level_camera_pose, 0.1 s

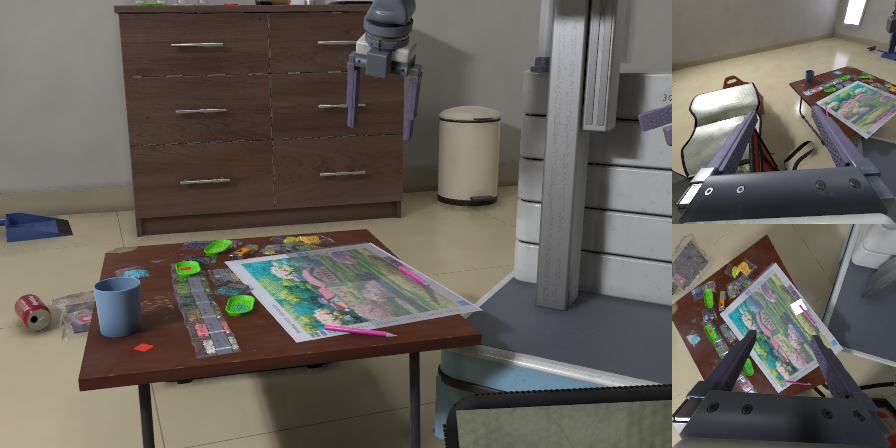R 67 142 1144, -5 92 38, 92 18 -34, 80. L 312 90 698, -93 33 14, 14 -1 99, 80. Camera 411, 0 25 97, 100 1 0
R517535536495592538592518466080 L578523424407533514514499599080

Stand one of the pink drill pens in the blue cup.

R517537534488584552595525481040
